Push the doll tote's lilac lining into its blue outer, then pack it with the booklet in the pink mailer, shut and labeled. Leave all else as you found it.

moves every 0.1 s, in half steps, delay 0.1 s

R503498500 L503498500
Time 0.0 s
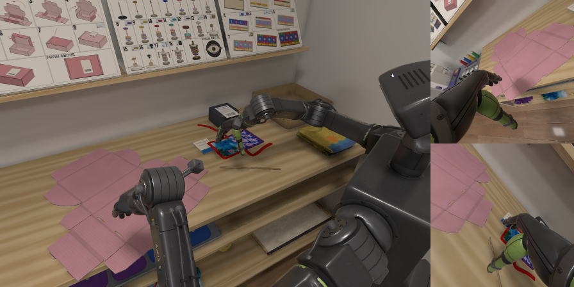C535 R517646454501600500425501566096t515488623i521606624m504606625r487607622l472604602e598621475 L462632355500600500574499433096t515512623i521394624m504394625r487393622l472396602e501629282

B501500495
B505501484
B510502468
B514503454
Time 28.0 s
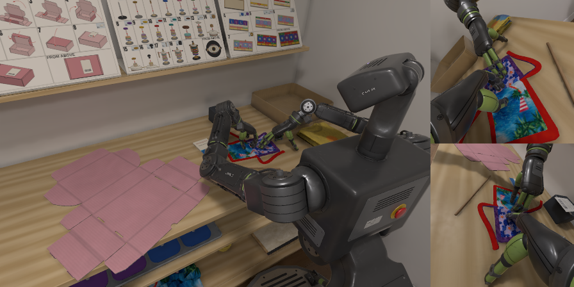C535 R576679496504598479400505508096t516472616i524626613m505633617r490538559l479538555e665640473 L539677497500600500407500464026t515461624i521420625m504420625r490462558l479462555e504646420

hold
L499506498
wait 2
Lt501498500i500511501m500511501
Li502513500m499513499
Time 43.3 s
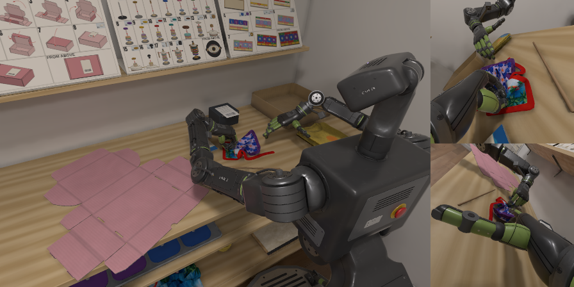C535 R578668503487599497403486481096t622501538i526640601m504615624r487601616l472589602e669640472 L521677494525597507407526474000t515462624i521453614m504456615r490462558l479462555e497646416

Rr498517494l496515495
Rr498512496l496514494
Rr499508498l497511495
Rr500506498l497508496
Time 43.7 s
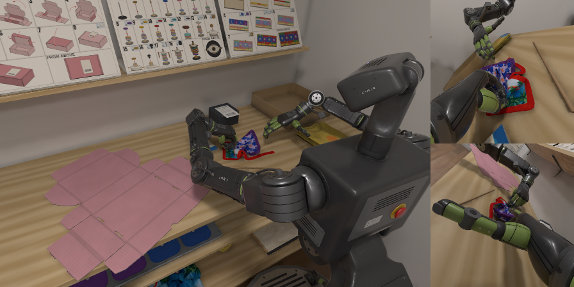C535 R578668503487599497403486481096t622504533i526640601m504615624r485620611l468604598e669640472 L521677494525597507407526474000t515462624i521453614m504456615r490462558l479462555e497646416

Rr500506498l498507497
Rr500506498l498505497
Rr499505498l499505497
Rr499505498l499505497
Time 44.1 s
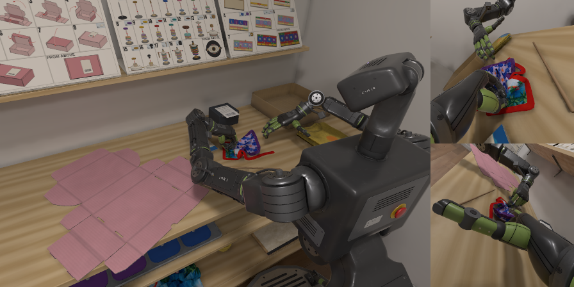C535 R578668503487599497403486481096t622504533i526640601m504615624r484630608l465614592e669640472 L521677494525597507407526474000t515462624i521453614m504456615r490462558l479462555e497646416

Rr499505498l499504497
R499498498r500505497l498504497
R494502500r500505496l498503497
R489506499r500505496l499502498
R482512497
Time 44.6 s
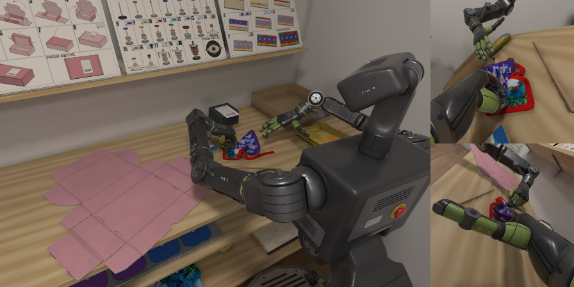C535 R578669503487599497403486481096t622504533i526640601m504615624r483638603l463621587e668640472 L521677494525597507407526474000t515462624i521453614m504456615r490462558l479462555e497646416

R476516497r500503498
R472518495
R472518495
R475516495
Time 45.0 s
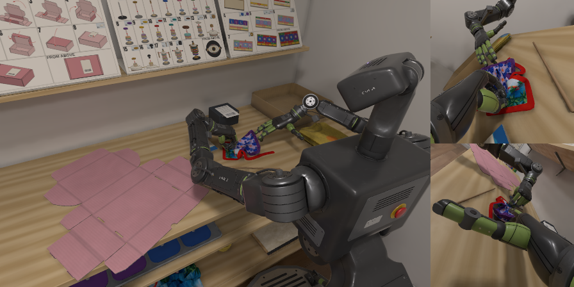C535 R572673502487599497403487480096t622504533i526640601m504615624r483642600l463622587e664642473 L521677494525597507407526474000t515462624i521453614m504456615r490462558l479462555e497646416

R476514494
R478514495
R479512494
R485508494
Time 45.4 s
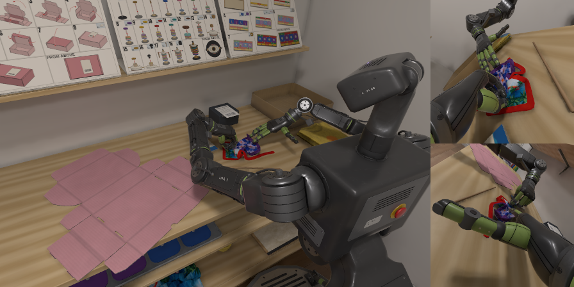C535 R567677502487599497403487480096t622504533i526640601m504615624r483642600l463622587e660644473 L521677494525597507407526474000t515462624i521453614m504456615r490462558l479462555e497646416

R491504495
R496502498
hold
hold
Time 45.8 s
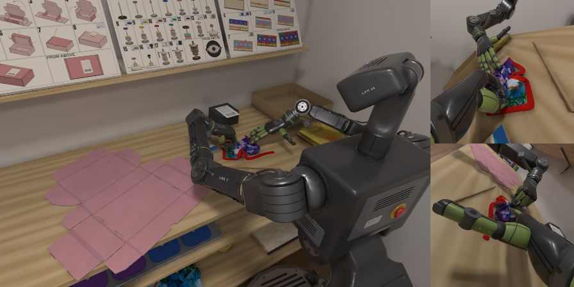C535 R565678501487599497403487480096t622504533i526640601m504615624r483642600l463622587e658645473 L521677494525597507407526474000t515462624i521453614m504456615r490462558l479462555e497646416

hold
Ri498491508m500510497r502487511l504494506
Ri497493507r503485513
Ri498494506r503484512l503495506
Ri499494505r502485509
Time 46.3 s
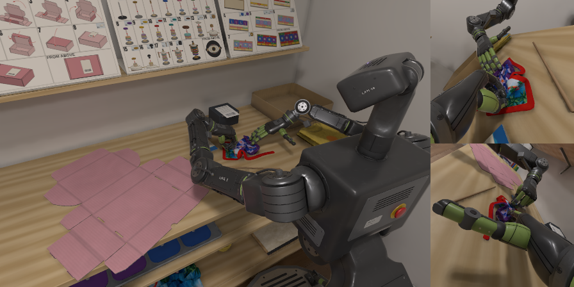C535 R565678501487599497403487480096t622504533i524634607m504624621r485629612l466617592e658645473 L521677494525597507407526474000t515462624i521453614m504456615r490462558l479462555e497646416

Ri499492506r501488506
Ri499491506r500491503
Ri499493505r500496501
Ri500493505
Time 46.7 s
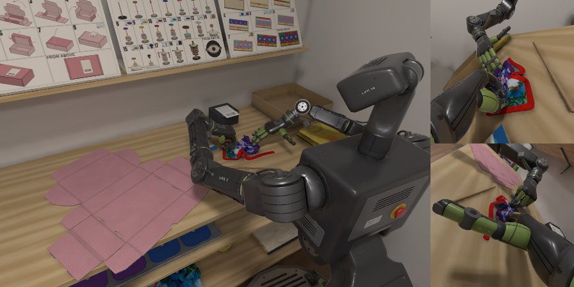C535 R565678501487599497403487480096t622504533i522624615m504624621r487614619l467615594e658645473 L521677494525597507407526474000t515462624i521453614m504456615r490462558l479462555e497646416

Ri500493504
Ri499491505
hold
hold
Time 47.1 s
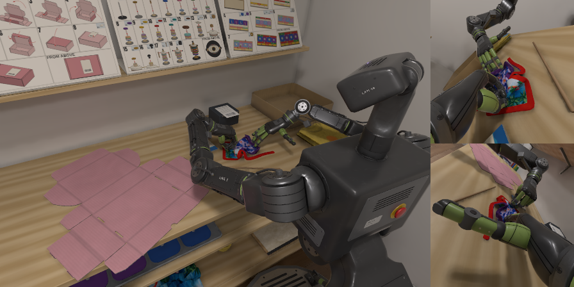C535 R565678501487599497403487480096t622504533i522615620m504624621r487614619l467615594e658645473 L521677494525597507407526474000t515462624i521453614m504456615r490462558l479462555e497646416

Ri500498501
hold
R499496498
R499492498
R499488498
R497480497
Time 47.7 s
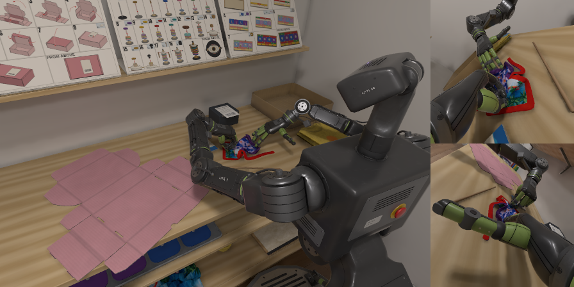C535 R565677501487599497403487480096t622504533i522613621m504624621r487614619l467615594e658644473 L521677494525597507407526474000t515462624i521453614m504456615r490462558l479462555e497646416

R495476497
R486476496502500499500
R481480495500500497500
R475484495502500496500
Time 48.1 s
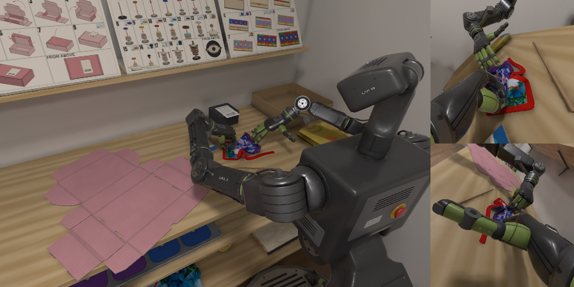C535 R563673501488599498403487481096t622504533i522613621m504624621r487614619l467615594e656642475 L521677494525597507407526474000t515462624i521453614m504456615r490462558l479462555e497646416

R472490495502500496500
R472496495502500496500e474488509
R474500493502500496500
R475504492500500497500
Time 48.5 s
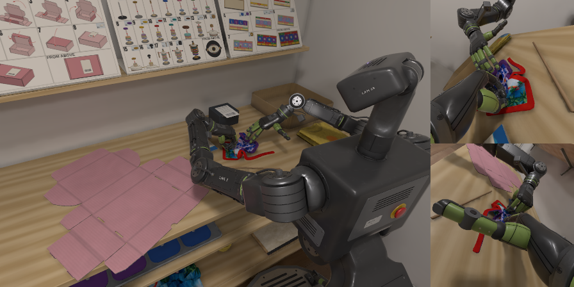C535 R558671500490600499402490480096t622504533i522613621m504625621r487614619l467615594e651641476 L521677494525597507407526474000t515462624i521453614m504456615r490462558l479462555e497646416

R475508492500500497500
R482506494500500497500
R489502496
R496500498
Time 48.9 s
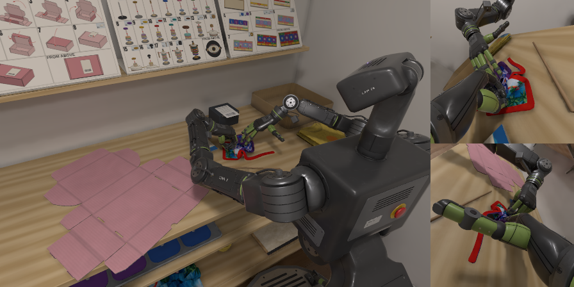C535 R553673499493600499402493480096t622504533i522613621m504625621r487614619l467615594e646640477 L521677494525597507407526474000t515462624i521453614m504456615r490462558l479462555e497646416

hold
hold
R499502498500500503500
R497506497500500506500
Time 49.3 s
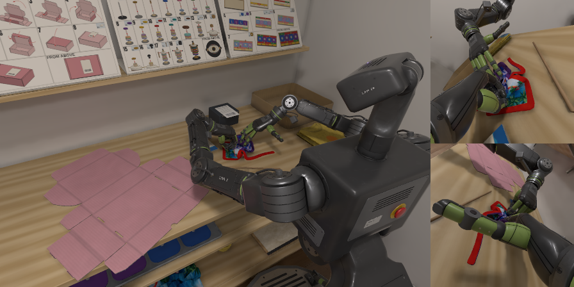C535 R552673499493600499402493480096t622504533i522613621m504625621r487614619l467615594e646640477 L521677494525597507407526474000t515462624i521453614m504456615r490462558l479462555e497646416

R496512498499500508500
R492516499497500513500
R490520498497500515500
R489520496497500518500
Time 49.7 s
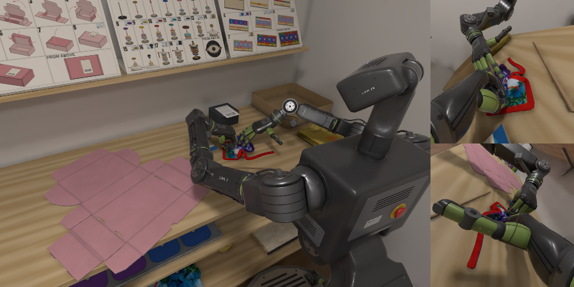C535 R551677499485599497403485481096t622504533i522613621m504625621r487614619l467615594e647644476 L521677494525597507407526474000t515462624i521452614m504456615r490462558l479462555e497646416

R489520496497500518500
R489520496497500515500
R489518496497500515500
R487516497497500515500
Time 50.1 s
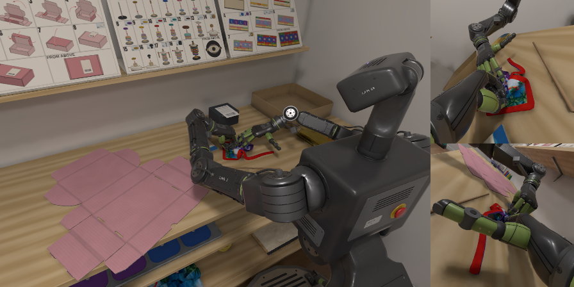C535 R548681498473596495406472481096t622504533i522613621m504625621r487614619l467615594e648650473 L521677494525597507407526474000t515462624i521453614m504456615r490462558l479462555e497646416

R490514498499500511500
R495508497498500507500
R499504498
hold
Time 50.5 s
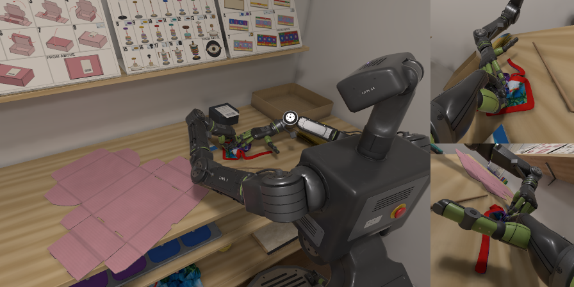C535 R546684498465593493408464482096t622504533i522613621m504625621r487614619l467615594e647654470 L521677494525597507407526474000t515462624i521453614m504456615r490462558l479462555e497646416

hold
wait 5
R499500498501500502500
R497504497
R497506497 L502496499
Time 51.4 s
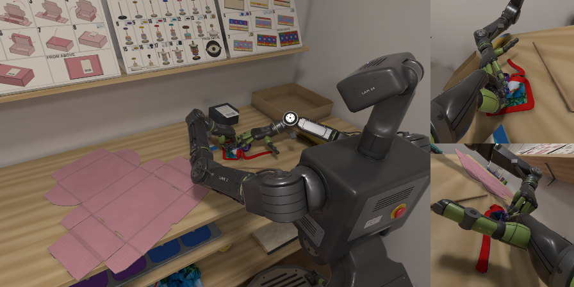C535 R545684498464593493409464482096t622504533i522613621m504625621r487614619l467615594e647655470 L521677494525597507407526474000t515462624i521453614m504456615r490462558l479462555e497646416

R499506498498500501500 L500492497502500496500
R499504498 L500482497502500493500
L499474498502502490500
R500502497502500499500 L500470500505502488500
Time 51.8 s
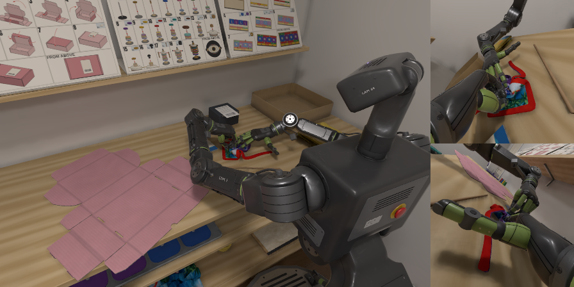C535 R545685498463593492409462482096t622504533i522614621m504625621r487614619l467615594e647656469 L521674494530595508408531475000t515462624i521453614m504456615r490462558l479462555e497645416

R500502497 L504472499506500485500
L509474498504500483500
L511478501503500485500
L510484502503500487500
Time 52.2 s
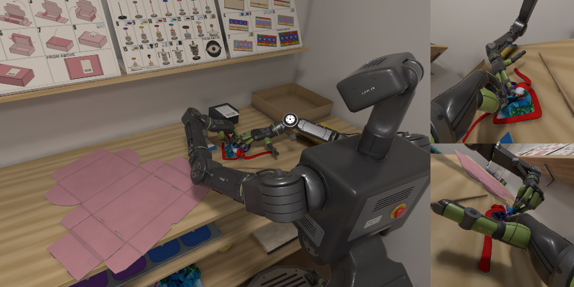C535 R545685498463593493409462482096t622504533i522615620m504625621r487614619l467615594e647656469 L522669494539591511412541476000t515462624i521453614m504456615r490462558l479462555e496646416

L507488502504500492500
L504492499502500496500
hold
L500498497
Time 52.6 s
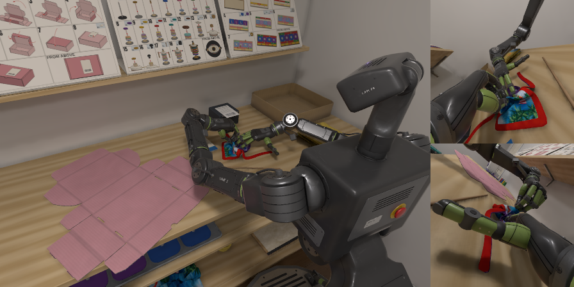C535 R545685498463593493409462482096t622504533i522615620m504625621r487614619l467615594e647656469 L524667495544589512414546477000t515462624i521453614m504456615r490462558l479462555e497646416

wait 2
L504496499
L508494501
L513492503500502497500
L518490503500504497500
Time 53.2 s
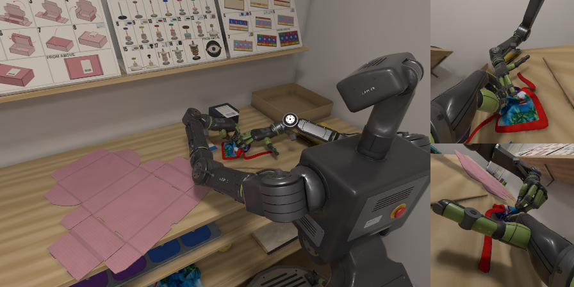C535 R545685498463593493409462482096t622504533i522615620m504625621r487614619l467615594e647656469 L525666495545589512414546477000t515462624i521453614m504456615r490462558l479462555e498646417

L521488503502504499500
L524488503502504499500
L522488505
L521490503
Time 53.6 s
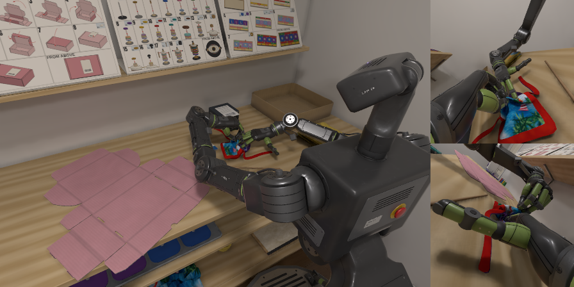C535 R545685498463592493409462482096t622504533i522615620m504625621r487614619l467615594e647656469 L530665496546588511414547480000t515462624i521453614m504456615r490462558l479462555e500645418

L517490501
L513492500i499513490
L508494501
Rm500501500 L506496500
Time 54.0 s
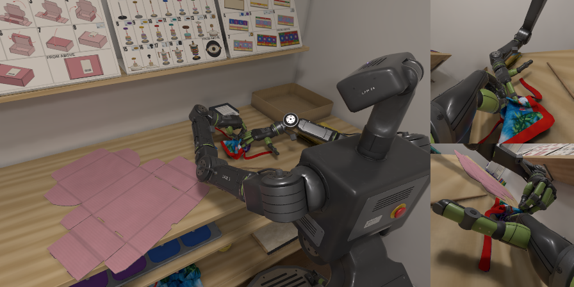C535 R545685498462592493409462482096t622504533i522615620m504624621r487614619l467615594e648656469 L532664497545588511414547479000t515463624i521453613m504456615r490462558l479462555e501646419

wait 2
R496504495 L502496499
L499496498
R496506495 L497494497
L497494497
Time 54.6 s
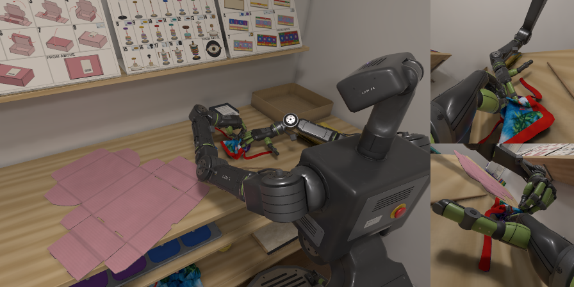C535 R545685498462592493410461482096t622504533i522615620m504625621r487614619l467615594e648656469 L531664497546588511414547480000t515462624i521453613m504456615r490462558l479462555e501645419

R499506496
hold
hold
Lt500517500i499507499m500494506
Lt500530501
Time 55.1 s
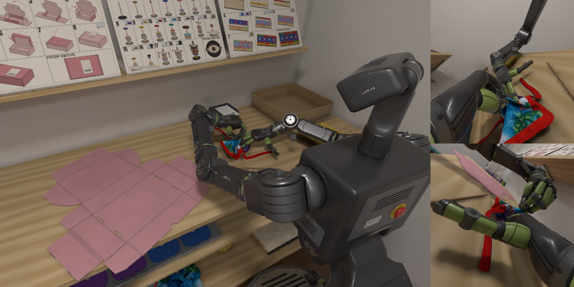C535 R545686498462592493410461482096t622504533i522616620m504625621r487614619l467615594e647656469 L531664497546588511414547480000t515463624i521454613m504456615r490462558l479462555e501645419

Lt500532500i500505500m500495505
Li500499503m500498502
Lt500509499i500498503
Li500497504
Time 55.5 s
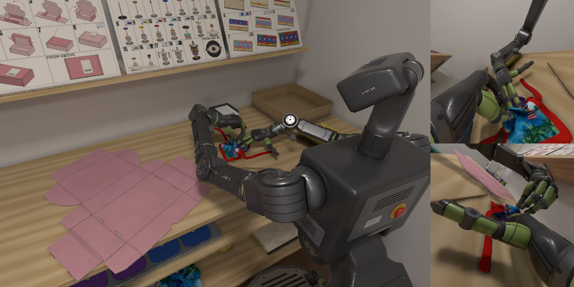C535 R545686498462592493409462482096t622504533i521616620m504625621r487614619l467615594e647656469 L531663497546588511414547480026t515496624i520459614m504450621r490462558l479462555e501645419

Li500497503
Li500497503
Li501497503
Li501497503
Li501497503
Li500497502
hold
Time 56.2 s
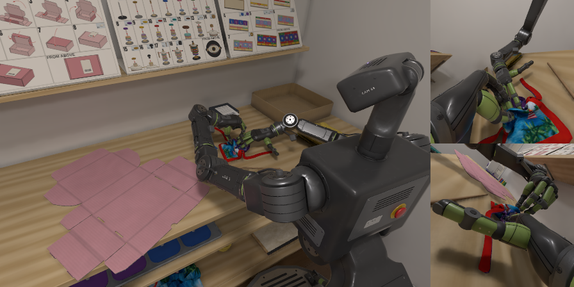C535 R545686498462592493409462482096t622504533i521616620m504625621r487614619l467615594e647656469 L531663497546588511414547480031t515497624i521451622m504450621r490462558l479462555e501645419

L497492497498500501500
L497486497500498503500
L495476497500496506500
L492468496498494507500
L490468501496492508500
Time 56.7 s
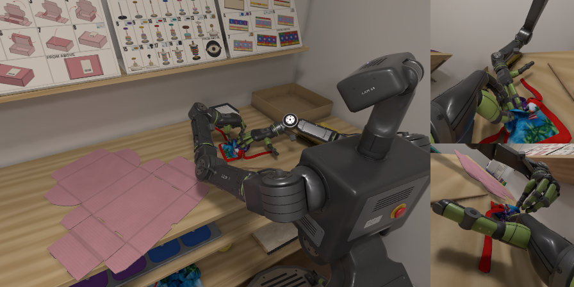C535 R545686498462592493409462482096t622504533i521616620m504625621r487614619l467615594e647656469 L530661497544589511413545478032t515497624i521450622m504450621r490462558l479462555e500645418

L486474509496488511500
L484486521495482512500
L480494532492478515500
L480504538491478518500
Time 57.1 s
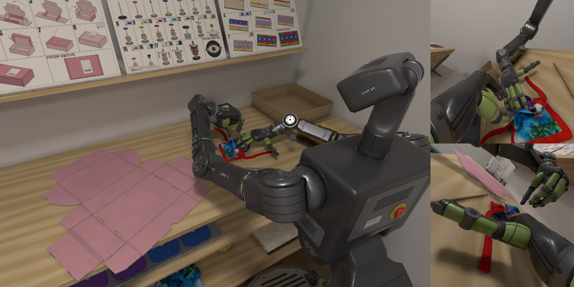C535 R545686498462592493409462482096t622504533i521616620m504625621r487614619l467615594e647656469 L526656500534593511413536466032t515497624i521450622m504450621r490462558l479462555e498639420

L479506544491476518500
L479506544491474518500
L479506544491474518500
L478506542493474516500
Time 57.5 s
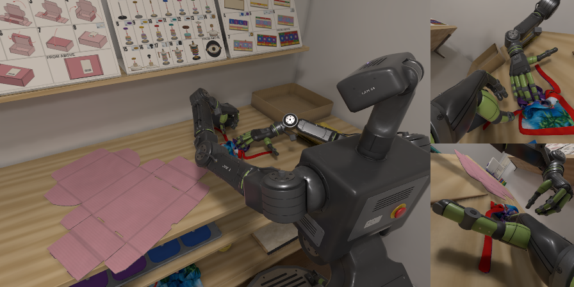C535 R545686498462592493409462482096t622504533i521616620m504625621r487614619l467615594e647656469 L522658509521597510416523451032t515497624i521450622m504450621r490462558l479462555e500633424

L483506538494478515500
L486504527495484512500
L491502518496488508500
L494500508500494506500
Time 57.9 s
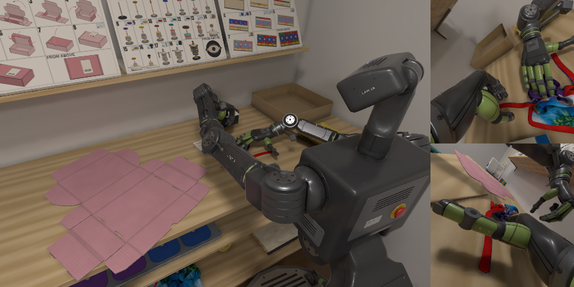C535 R545686498462592493409462482096t622504533i521616620m504625621r487614619l467615594e647656469 L517660517508599506424510436032t515497624i521450622m504450621r490462558l479462555e507623429

hold
hold
hold
hold
hold
